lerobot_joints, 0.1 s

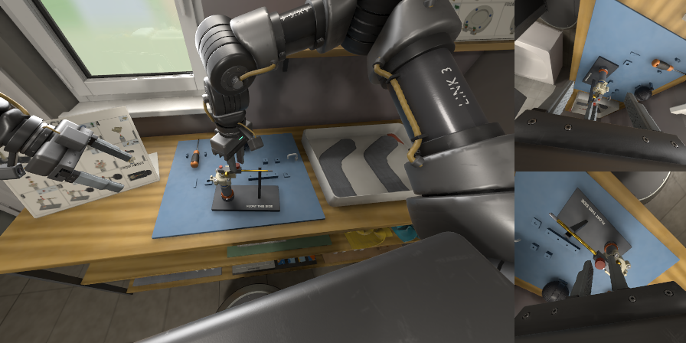R joints 120 8 -107 106 -70 23 147, 472 -58 1033, 3 -1 -100, -65 76 -3, 26. L joints 107 54 -83 118 -69 31 77, 461 211 1100, 0 -56 -83, 100 0 0, 87. Torso joints 709. Base. Head -16 50. Camera 125 -21 1401, 62 -18 -76, -28 -96 0
{"right_j1.pos": 119.6, "right_j2.pos": 8.1, "right_j3.pos": -107.1, "right_j4.pos": 106.5, "right_j5.pos": -70.3, "right_j6.pos": 22.9, "right_j7.pos": 147.4, "right_grip.pos": 24, "left_j1.pos": 107.2, "left_j2.pos": 54.3, "left_j3.pos": -83.2, "left_j4.pos": 117.5, "left_j5.pos": -69.2, "left_j6.pos": 30.8, "left_j7.pos": 76.8, "left_grip.pos": 79, "t1.pos": 708.9, "forward.pos": 0.0, "left.pos": 0.0, "turn_left.pos": 0.0, "pan.pos": -16.0, "tilt.pos": 49.6}

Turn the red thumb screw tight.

{"right_j1.pos": 120.6, "right_j2.pos": 8.0, "right_j3.pos": -108.2, "right_j4.pos": 106.7, "right_j5.pos": -68.8, "right_j6.pos": 23.4, "right_j7.pos": 141.7, "right_grip.pos": 28, "left_j1.pos": 107.2, "left_j2.pos": 54.3, "left_j3.pos": -83.2, "left_j4.pos": 117.5, "left_j5.pos": -69.2, "left_j6.pos": 30.8, "left_j7.pos": 76.8, "left_grip.pos": 79, "t1.pos": 708.6, "forward.pos": 0.0, "left.pos": 0.0, "turn_left.pos": 0.0, "pan.pos": -16.0, "tilt.pos": 49.6}
